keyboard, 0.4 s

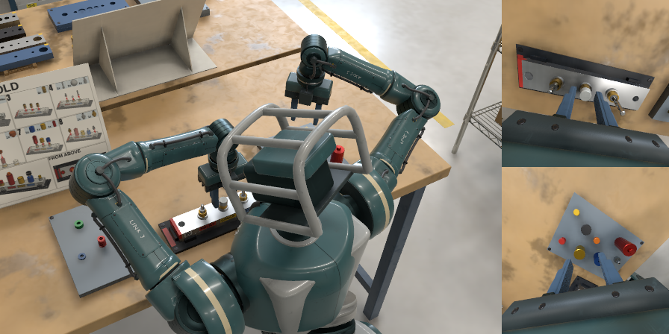R 174 992 1153, 0 100 0, 96 0 -28, 48. L -32 1067 928, 0 100 0, 88 0 48, 34. Base. Camera 1138, 2 72 70, 100 -3 0

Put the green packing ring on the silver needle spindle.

L> a1 r7 x1
